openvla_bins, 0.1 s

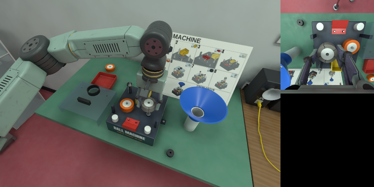R 32 35 522, -3 67 75, -93 -28 22, 54. Base. Camera 556, 3 -67 -75

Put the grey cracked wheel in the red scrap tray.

119 113 127 128 127 127 95 128 128 128
